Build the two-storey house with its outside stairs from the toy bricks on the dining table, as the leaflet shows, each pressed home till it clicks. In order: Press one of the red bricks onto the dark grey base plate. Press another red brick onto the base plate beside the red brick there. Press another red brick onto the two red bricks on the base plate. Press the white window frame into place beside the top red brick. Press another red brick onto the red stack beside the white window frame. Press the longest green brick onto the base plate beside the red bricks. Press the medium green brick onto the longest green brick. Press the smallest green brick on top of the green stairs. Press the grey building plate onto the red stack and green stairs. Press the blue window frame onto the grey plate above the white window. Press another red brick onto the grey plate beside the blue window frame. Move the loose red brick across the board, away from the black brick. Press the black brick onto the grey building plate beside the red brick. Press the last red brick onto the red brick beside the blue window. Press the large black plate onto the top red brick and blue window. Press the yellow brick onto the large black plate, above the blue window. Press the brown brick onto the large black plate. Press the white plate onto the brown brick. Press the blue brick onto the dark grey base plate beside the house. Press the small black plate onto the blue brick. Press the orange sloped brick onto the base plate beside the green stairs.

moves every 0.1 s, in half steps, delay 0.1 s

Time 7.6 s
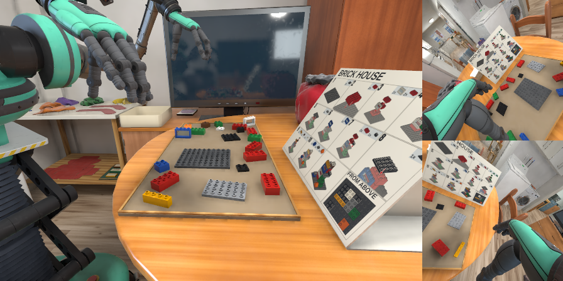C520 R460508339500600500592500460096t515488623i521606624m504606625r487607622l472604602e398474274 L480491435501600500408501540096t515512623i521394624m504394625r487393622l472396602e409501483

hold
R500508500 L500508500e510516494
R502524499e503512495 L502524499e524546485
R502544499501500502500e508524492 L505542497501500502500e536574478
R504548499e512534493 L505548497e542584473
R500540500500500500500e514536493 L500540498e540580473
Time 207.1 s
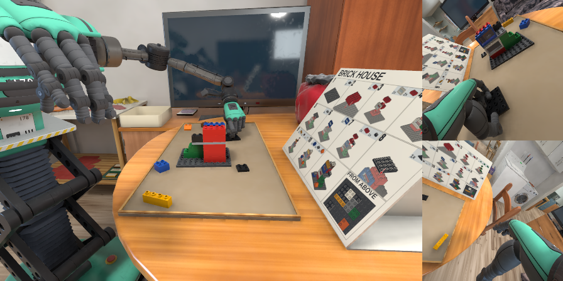C520 R454510318500600500592500460096t515488623i521606624m504607626r487607622l472604602e372484270 L515567450501600496482504598019t517477606i517429608m506456568r490459560l479460555e439490494

L500446500
L500412498
L498392493500502500500
L490392475500504500500
L484402449500506500500i501504499
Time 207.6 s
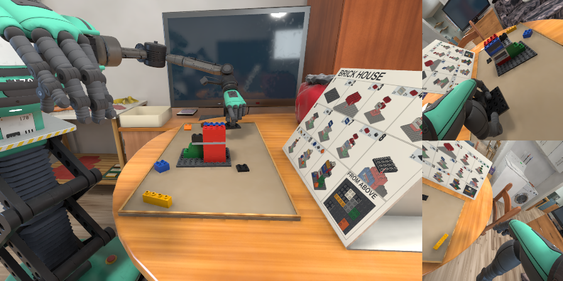C520 R454510319500600500592500460096t515488623i521606624m504607626r487607622l472604602e372484270 L515552449501600496482504598019t517477606i517429608m506456568r490459560l479460554e436487497

L477428420500508500500t500497499m500500499l500499499
L470458400500510502500t499498499i500503499e515486489
L464482388500512502500i500503499
L465490386500514500500t500498500l500500501
L464494388498514500500m500500501
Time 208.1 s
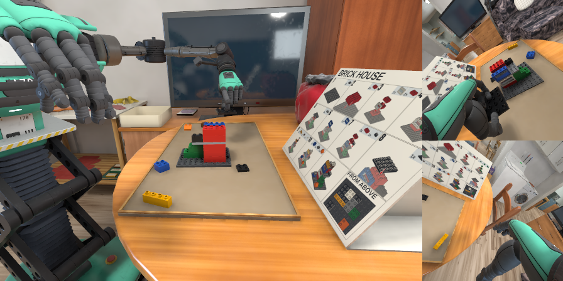C520 R454510318500600500592500460096t515488623i521606624m504607626r487607622l472604602e372484270 L509536429501600496489504599019t517477606i517429608m506456567r490459560l478459554e437483496

L464494388498512500500
L468494399498510500500t500498499
L475498419500508500500e526490471
L484502449498506500500
L492504475
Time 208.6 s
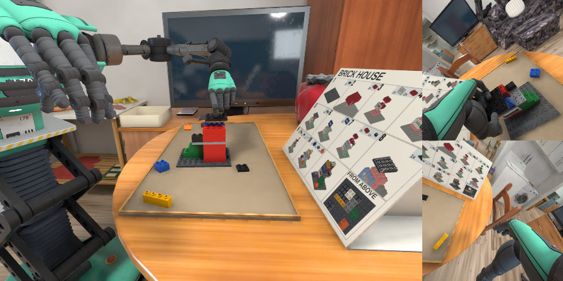C520 R454510318500600500592500460096t515488623i521606624m504607626r487607622l472604602e373484270 L501535405501600496499504600019t517477607i517430608m506456568r490459560l478459555e445482488

L497508495
L500506502
L500504502
L500502500
hold
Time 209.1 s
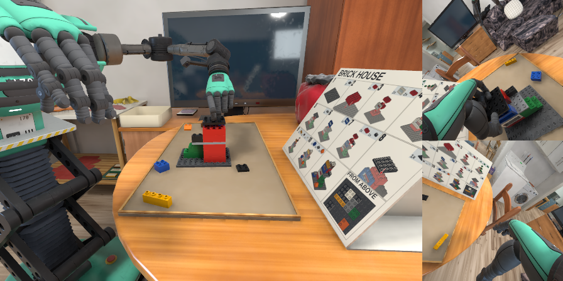C520 R454510319500600500592500460096t515488623i521606624m504607626r487607622l472604602e372484270 L500537400501600495501505600019t517477607i517430608m506456568r490459560l478459555e446482487

L500500500
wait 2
L500502500504502501500
L500506500505504503500
L500508498
L500508498
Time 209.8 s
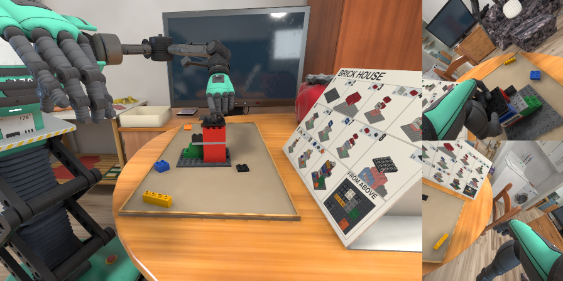C520 R454510318500600500592500460096t515488623i521606624m504607626r487607622l472604602e372484270 L500538400500600497502503600019t517477607i517430608m506456568r490459560l478459555e447482486

L499506498
L497502497
L499502498
L502502499t500497499i501504499m500500499
L500502498t500496499r500499499l501500499
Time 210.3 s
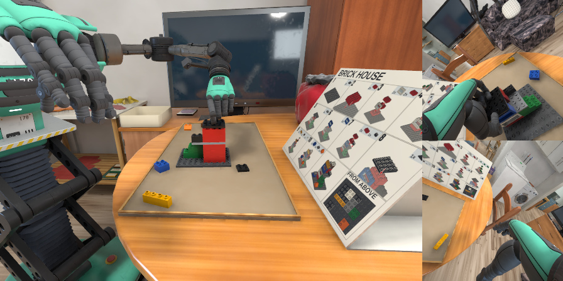C520 R454510319500600500592500460096t515488623i521606624m504607626r487607622l472604602e372484270 L500539400499600498502502600019t517477606i517430608m506456568r490459560l478459555e447483485

L496502499i501505499m500499498r500499498l501500498
L498502500t500495498m500500497r500499497l500499498
L501504502t500494498i501506498m500500497l500499498
L501510502m500499498r500499498
L501518504l500500499
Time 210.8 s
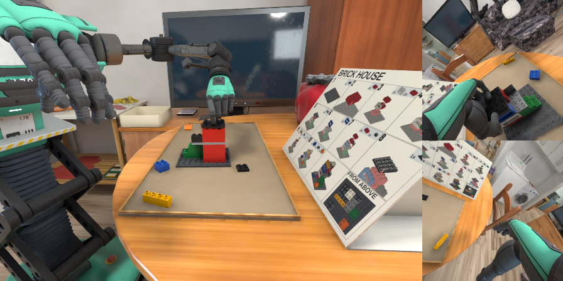C520 R454510318500600500592500460096t515488623i521606624m504607626r487607622l472604602e372484270 L500539400499600497503503600019t517477607i517430608m506456564r490458557l478458552e447483485

L501526504500500500500m500499499
L501534504
L500540502500500502500
L500544502
L500542502508500502500
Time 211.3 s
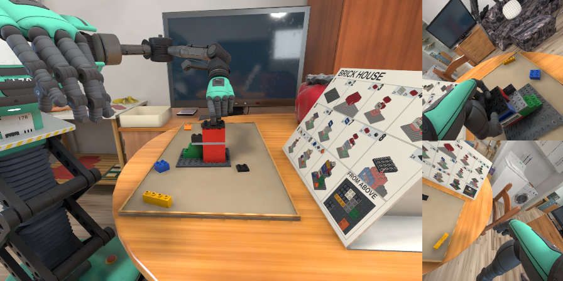C520 R453509319500600500592500460096t515488623i521606624m504607626r487607622l472604602e372484270 L500540400500600495502505600020t517477605i517429606m506455563r490457556l478458551e447483485

L500542500518502502500
L500540498522502502500
L500540500522502502500
L501540502510500502500
L500540506497500503500
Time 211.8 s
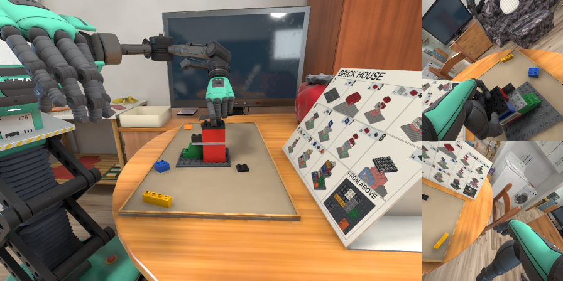C520 R453509319500600500592500460096t515488623i521606624m504607626r487607622l472604602e372484270 L500540400501600503502497600020t517478606i517430605m506455563r490457556l478458551e448483483

L500540506497500503500
hold
hold
L501528504501500504500t500497500i500503500
L500516506497500503500t500500499i500500501
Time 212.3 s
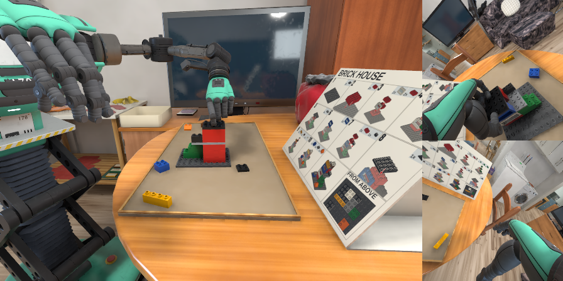C520 R453509319501600500592500460096t515488623i521606624m504607626r487607622l472604602e372484270 L500540400501600499502501600020t517477605i517429605m506455563r490457556l478458551e448483484

L500504506t500501500i500499500
L501492504t500503501i500499500
L501490504i500499500
Li500499500
Lt500502500m500501503r500501502l500501501
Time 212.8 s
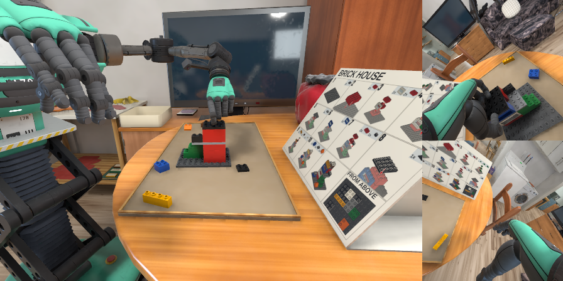C520 R454510318500600500592500460096t515488623i521606624m504607626r487607622l472604602e372484270 L500540400499600498502502600022t516479605i517427606m506455563r490457556l478458551e447484485

Lt500502500i500499501m500501506r500500504l500500503
Lt500501501i500499502m500500506r500502505l501502505
L500494500t500497501i500503502m500501508r500502508l501502507e503492497
L500482500i500504501e503488497
L491474485500504500500t500496500i499500500
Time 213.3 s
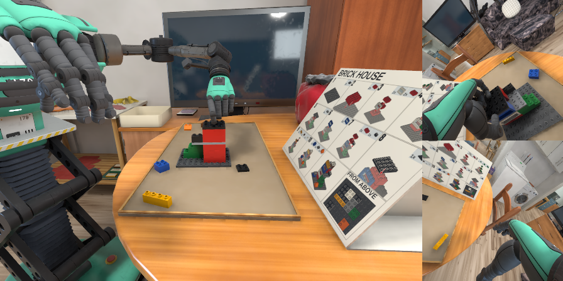C520 R454510318500600500592500460096t515488623i521606624m504607626r487607622l472604602e372484270 L500539401499600498502502600024t516480606i517426607m506456570r490459562l479461557e447483486

L477482461500508500500t501497500
L463492435500512500500t500498499i500504499r500500499
L455502416500514500500t500501500i500503500r499500500
L449506407500516500500t500499500i500502500e534492449
L446508402500516500500t501492498i501506498m500500498r500500498l500500498
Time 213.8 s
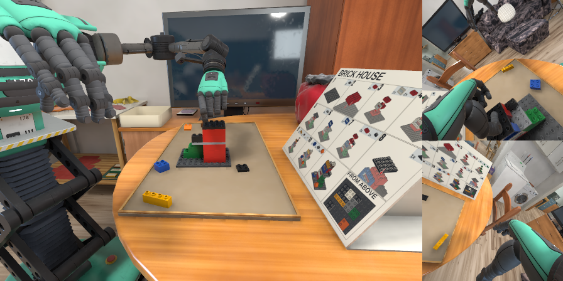C520 R454510319500600500592500460096t515488623i521606624m504607626r487607622l472604602e373484270 L494535389499600498509502600017t517476606i517430607m506457574r490460566l479461559e450481481

L446508404500516498500t500499500i500501500m500500501r501500500l501500500
L448508404500516498500t501497499i501505499m500500499r500500499l501500499
L448508404500518500500t500503501i500498501m500500501r500500501l500500501e528492429
L448510404500518500500r500500501
L449518407500516500500i499497501
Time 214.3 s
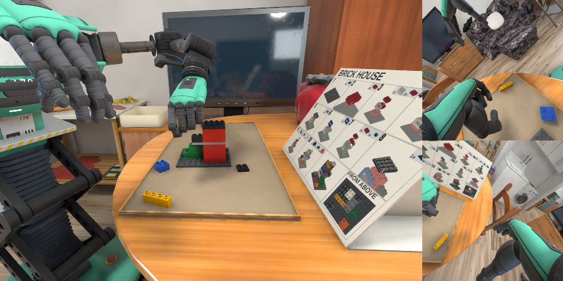C520 R454510319500600500592500460096t515488623i521606624m504607626r487607622l472604602e373484270 L480538365499600499524501597011t517472605i518434607m506457573r490460565l479461559e458480465

L450538413500514500500
L460558430500512498500
L474580454500508498500e508530451
L487584478e504532468
L496574493498502500500e502532484
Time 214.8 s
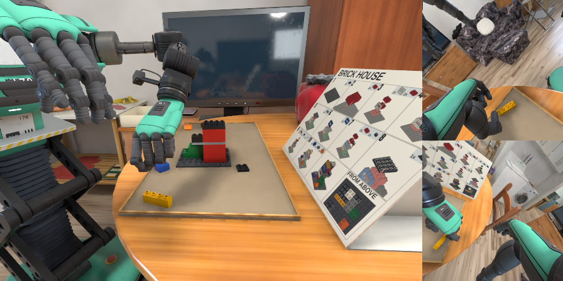C520 R454510318500600500592500460096t515488623i521606624m504607626r487607622l472604602e372484270 L470549346500600501535499594015t517474606i517431608m506457574r490460566l478461559e463484447

L498550500
L500532502
L500514500
L500508500
hold
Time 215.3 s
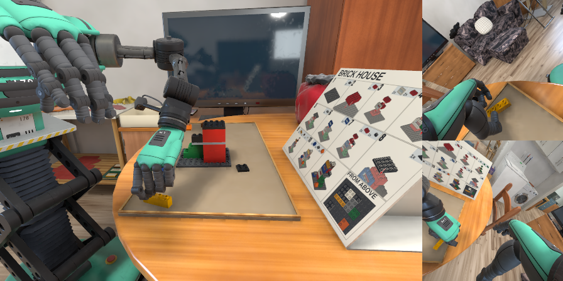C520 R454510318500600500592500460096t515488623i521606624m504607626r487607622l472604602e373484270 L469561344500600500536500593015t517474606i517431608m506457574r490460566l478461559e463489444

hold
L500500502
hold
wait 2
L500506500500498500500t500495500i500505500
L500512500
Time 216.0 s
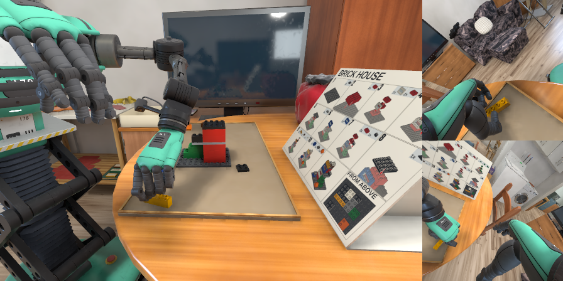C520 R454510318500600500592500460096t515488623i521606624m504607626r487607622l472604602e373484270 L469561345500600500536500593015t517474606i517431608m506457574r490460566l478461559e463490444

L500516500500498500500i500505500
L500512500i501505500
L500508500i500505500
Lt501498500i501505500
Lt501497500i501505500
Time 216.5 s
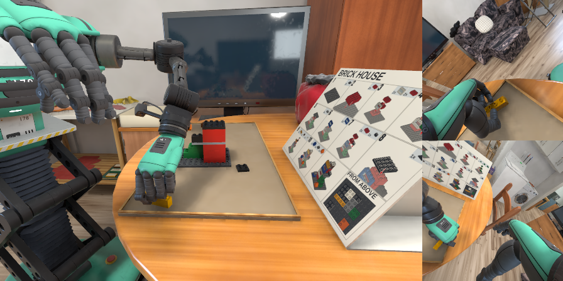C520 R454510318500600500592500460096t515488623i521606624m504607626r487607622l472604602e373484270 L469564345500600500535500594006t517469606i518438608m506457574r490460566l478461559e463491444

Lt500496500i500499500
Lt500499499i500502498
Lt500494496i501508495m500500498r500500498l501500498
Lt501489494i502513493m500500497r500500497
Lt502487493i503514493m500500497r500500497l501500497
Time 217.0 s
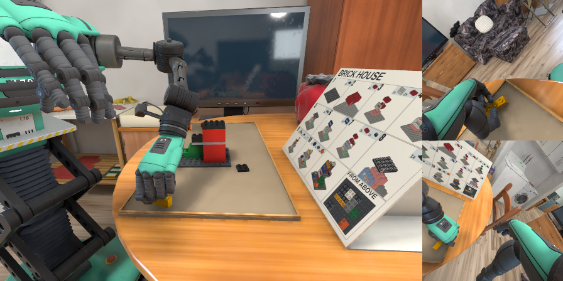C520 R454510318500600500592500460096t515488623i521606624m504607626r487607622l472604602e373484270 L469565345500600500535500594003t518468606i518441607m506457573r490460565l479461559e463491444

Lt502486493m500500497r500500497
L500484500m500500497r500500497l501500497
L500454500m500500497r500500497
L502422500t501486492m500500497r500500497l500500498e501460513
L503402505m500500497r500499497l500500498e498450516
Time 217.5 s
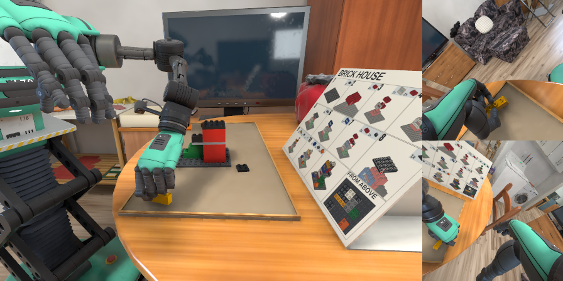C520 R454510318500600500592500460096t515488623i521606624m504607626r487607622l472604602e373484270 L469561345500600500535500594003t518468607i518442608m507457568r490460560l480461555e463490445

L508398518500496500500e496452526
L518404535500494500500m500500497r499499498l500499498e494460542
L530426559501490502500e490470557
L540450578501486502500e484482570
L547466590500484500500m500499499r500499499l500499499e478490577
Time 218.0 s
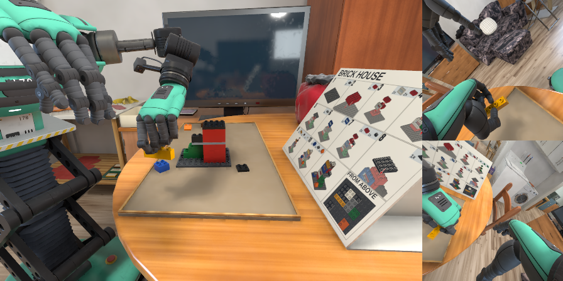C520 R454510318500600500592500460096t515488623i521606624m504607626r487607622l472604602e372485270 L473538351500600500531500595003t518468607i518442608m507456564r490459557l479460552e461479453

L548484595500484500500e474498578
L550490595500484500500
L550492597501484502500
L550494597502484500500
L550492597502484500500
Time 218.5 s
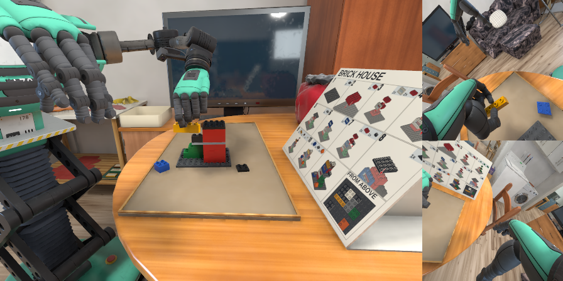C520 R454510318500600500592500460096t515488623i521606624m504607626r487607622l472604602e372484270 L485533375500600499517501598004t518468607i518442608m507456563r490458556l478459551e455479473

L550492595500484500500e469504550
L549492591500484500500e471500542
L542494581502486500500e472500536
L533496566502490500500
L522502543500494500500
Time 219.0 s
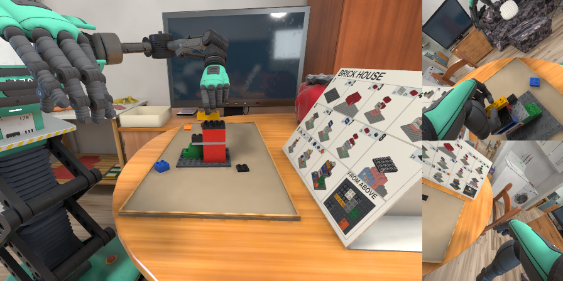C520 R454510319500600500592500460096t515488623i521606624m504607626r487607622l472604602e372484270 L497531398500600499503501600004t518468607i518442608m507456563r490458556l478459551e447480485

L512506519500496500500
L503508505
L500508500
hold
L498502500
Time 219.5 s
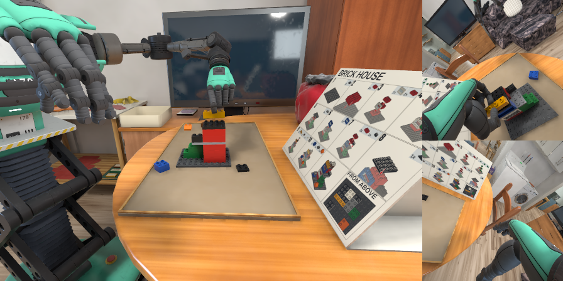C520 R454510318500600500592500460096t515488623i521606624m504607626r487607622l472604602e372484270 L500533404500600499500501600004t518468607i518442608m507456563r490458556l478459551e445481487

hold
hold
hold
L500502498504502501500
L500502498508504500500
L501504496510504501500
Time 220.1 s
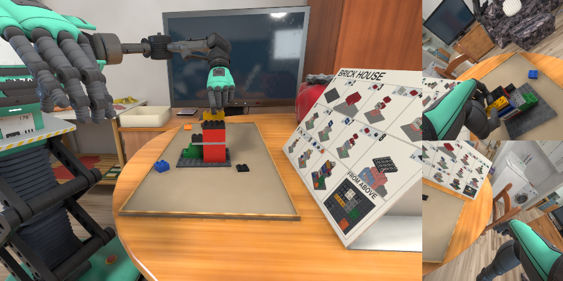C520 R454510319500600500592500460096t515488623i521606624m504607626r487607622l472604602e372484270 L500533404499600501501499600004t518468607i518442608m507456563r490458556l478459551e445481487

L501504496510502501500t501485491m500499500r500499499l500499500
L499506496
L499506498
L497504497500502500500
L497502497
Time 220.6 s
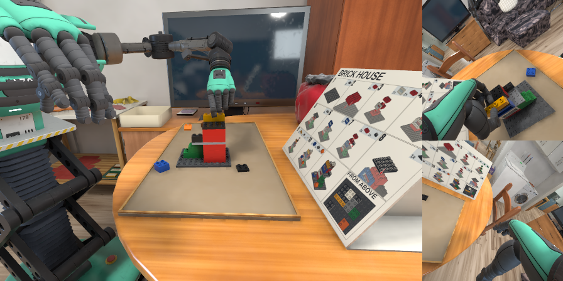C520 R454510318500600500592500460096t515488623i521606624m504607626r487607622l472604602e372484270 L500535403499600507502493600004t518467607i518442608m507455563r490457556l478458551e447480484

L499502496
L503502497
L500502498
L496502499
L498504500
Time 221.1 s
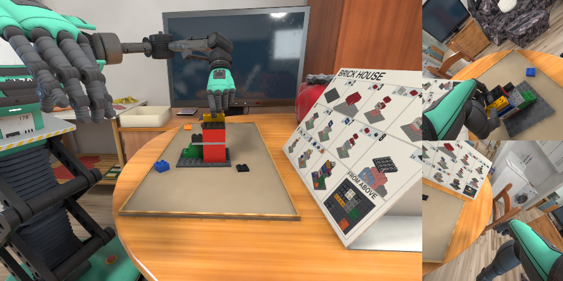C520 R454510319500600500592500460096t515488623i521606624m504607626r487607622l472604602e372484270 L500535403499600507503493600004t518467607i518441609m507455563r490457556l478458551e448480484

L500504500
L501510502502500500500
L499516504
L499522504
L499526504504500501500
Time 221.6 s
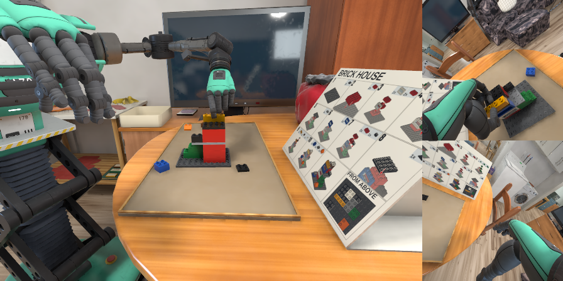C520 R454510318500600500592500460096t515488623i521606624m504607626r487607622l472604602e372484270 L500535403500600507503493600004t518467606i518441609m507455563r490457556l478458551e448481484

L500522502
L499522498t501486493
hold
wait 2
L500524502495500503500t501485492i503516491
L499524504489500503500t501484492
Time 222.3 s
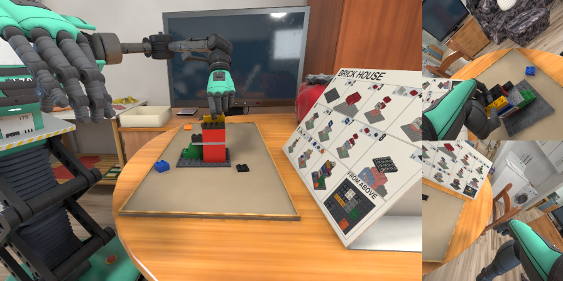C520 R454510319500600500592500460096t515488623i521606624m504607626r487607622l472604602e372484270 L500536403500600508503492600004t518468606i518441608m507455563r490457556l478458551e448481484

L499524506t501483491
Li503517491
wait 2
L500524500
L499524498
L498524500
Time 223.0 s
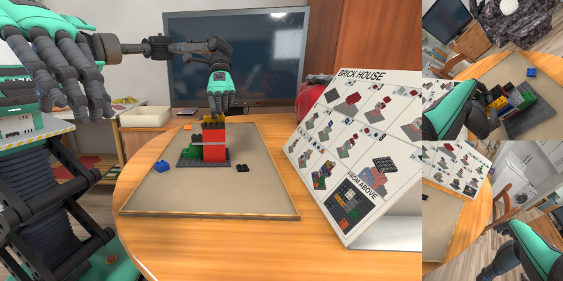C520 R454510318500600500592500460096t515488623i521606624m504607626r487607622l472604602e372484270 L500536403499600503503497600004t518467606i518441607m507455563r490457556l478458551e447482485

hold
L500524502
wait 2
L500516500t501491496i502509496
L500508500t499500500i500501500
L500500500t500501500i500499500
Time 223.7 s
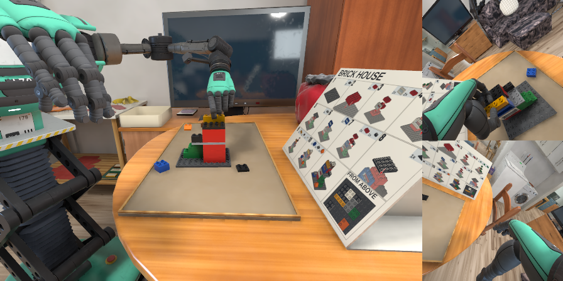C520 R454509319500600500592500460096t515488623i521606624m504607626r487607622l472604602e372484270 L500536403499600503503497600004t518467606i518441607m507455563r490457556l478458551e447482485

L498494500500500500500t500502500i500498500
L500492500t500503501i500497500
Lt500505500i499494500m500501502r500501502l500501501
L500498502i499494500m500502506r500501504l500502504
Lt499502500m500502507r500502507l501503504
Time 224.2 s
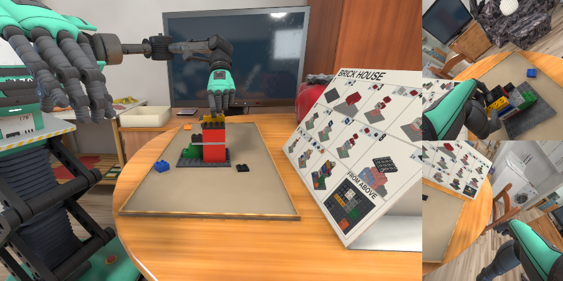C520 R454510318500600500592500460096t515488623i521606624m504607626r487607622l472604602e372484270 L500535403499600503503497600008t518470606i518438607m507455563r490457556l478458551e447482485

Lm500501507l501501505
L500494500t499504500i499495500m500500505r500500502
L500480500r500500502l500500503e498488501
L498476516498496500500m500499502r500500502
L494482542498488500500l500500502
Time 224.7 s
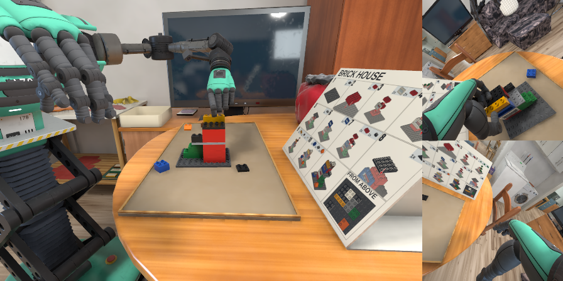C520 R454510318500600500592500460096t515488623i521606624m504607626r487607622l472604602e372484270 L500534403499600503503497600016t517475606i517431608m507457573r490459562l479460557e447481485

L490496574500478500500r500500502
L488502596500470500500
L485508608498468500500
L485510610498468500500
L485510610498466500500
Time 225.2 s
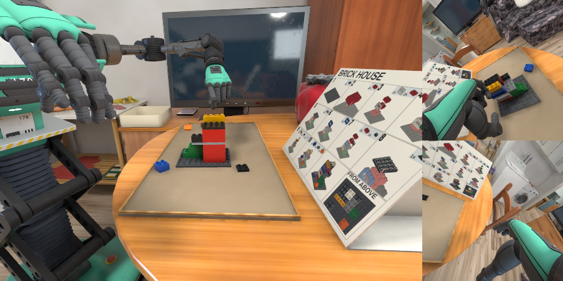C520 R454510319500600500592500460096t515488623i521606624m504607626r487607622l472604602e372484270 L498532422499600501483498599020t517477606i517429608m507456574r490460566l478461559e433483498

L487510610500466500500
L487510610500466500500e418520537
L485510610500468500500e420522531
L485510608500468500500e421522526
L487508608500468500500e425516518
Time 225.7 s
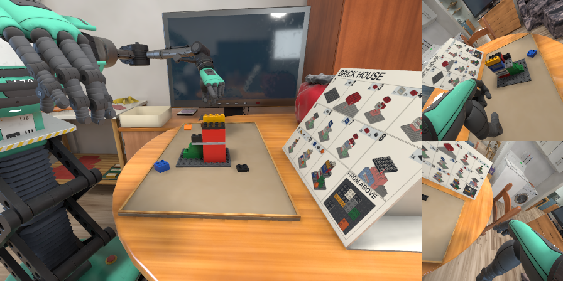C520 R454510318500600500592500460096t515488623i521606624m504607626r487607622l472604602e373485270 L494535449500600500455500590020t517477606i517429608m507456574r490460566l478461559e412488509

L485512610500466500500e433512512
L485514610500466500500e436512509
L486522604500468498500e439514505
L488538598500470498500
L490560580500476500500
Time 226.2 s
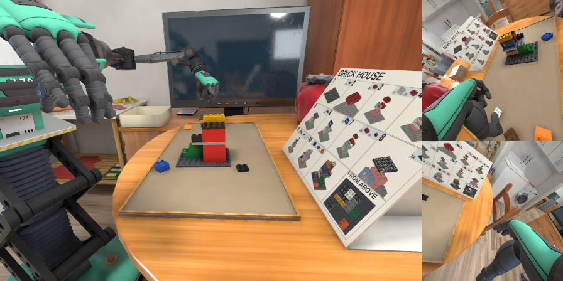C520 R454510319500600500592500460096t515488623i521606624m504607626r487607622l472604602e372484270 L491538477501600499432501573020t517477606i517429608m507456574r490460566l478461559e394491512

L492580556500484500500
L495584530500492500500
L497574512
L500552502
L500530498
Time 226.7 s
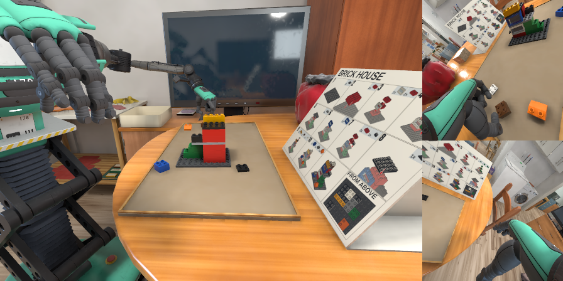C520 R454510319500600500592500460096t515488623i521606624m504607626r487607622l472604602e372484270 L489556489501600498423502564020t517477606i517429608m507456574r490460566l478461559e390493512

L500514500
L500506500
L500504500
hold
hold
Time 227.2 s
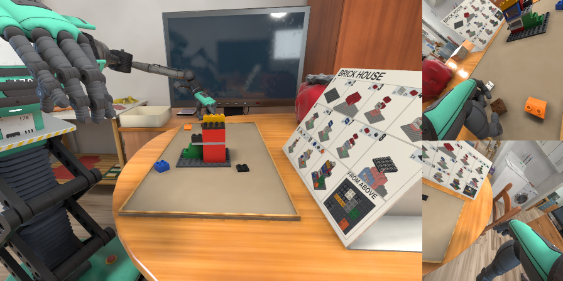C520 R454510318500600500592500460096t515488623i521606624m504607626r487607622l472604602e372484270 L489561489501600499423502564020t517477606i517429608m507456574r490460566l478461559e391493512

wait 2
L498506500500498498500t500498500i500503500
L499514498t501495500i501505500
L499516498
L500512498i500505500e502508500
Li500505500
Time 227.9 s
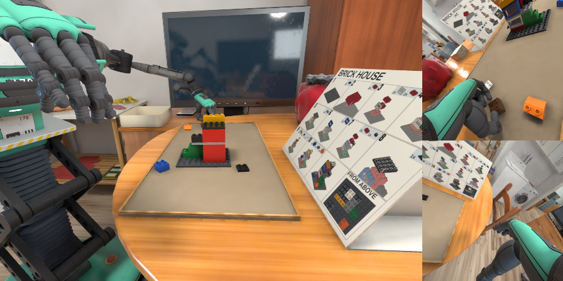C520 R454510318500600500592500460096t515488623i521606624m504607626r487607622l472604602e372484270 L489563489502600499422502563015t517474606i517432608m507456574r490460566l478461559e391493512

L500502502t500499500i501505500
Lt500498500i501505500
Lt500497500i501505500
Li500499500
Lt500498499i500502499
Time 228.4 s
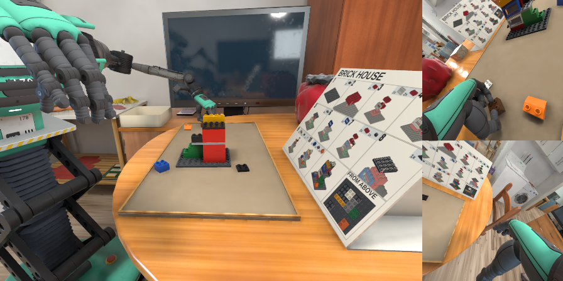C520 R454510318500600500592500460096t515488623i521606624m504607626r487607622l472604602e372484270 L489564489502600499422502563008t517470607i518438608m507456574r490460566l478461559e391494512

Lt500496498i500504498m500500497r500500497l501500498
Li501506497
Lt501498498i501504498m500500497r500500497l501500497
L500482500m500500497r500500497
L500448500t500499499i500503499m500500497l500500498
L500414500t500500499m500500497r500499498l500500498
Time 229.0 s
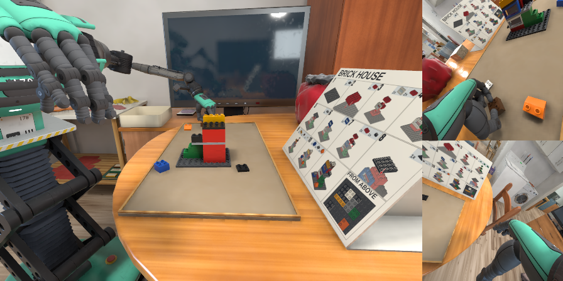C520 R454510319500600500592500460096t515488623i521606624m504607626r487607622l472604602e372484270 L489562489502600499422502563008t518470606i518438608m507456569r490460561l479461556e391494512

L500392500l500499498
L499384496t500499499i501504498e487494501
L501382490500498500500t500498499m500500499r499499499e500494500
L503390472500494500500t500497499i501504498m500500498r499499498l500499499e504490501
L504408445500488502500i501505498m500500498l500499498e512488501
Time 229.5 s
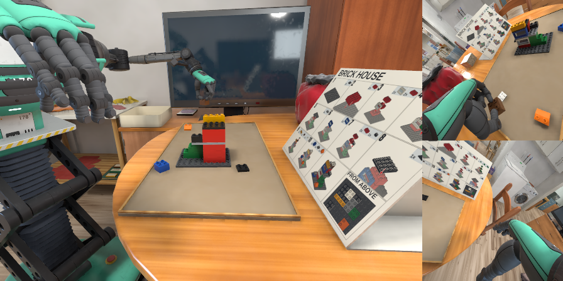C520 R454510319500600500592500460096t515488623i521606624m504607626r487607622l472604602e372484270 L489534488503600499422503562008t518470606i518438608m507456567r490458559l479459554e388491513

L507430415500484500500t500496498m500499498r500499498e520484501
L508462395500480500500i501506497m500499498r500499498l500500498e527486501
L509484385500478500500t500495497i501507497e537484499
L507498382500476502500m500500499e548484498
L510498381500476500500e561488495
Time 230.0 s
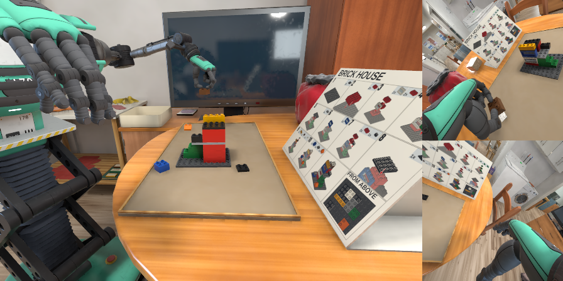C520 R454510318500600500592500460096t515488623i521606624m504607626r487607622l472604602e372484270 L491522464502600500413502549008t518470607i518438608m507455564r490457557l478459551e393488513

L508500380498474500500
L508498380498474500500
L507500382500476500500
L508498380500476500500
L507500382500476500500
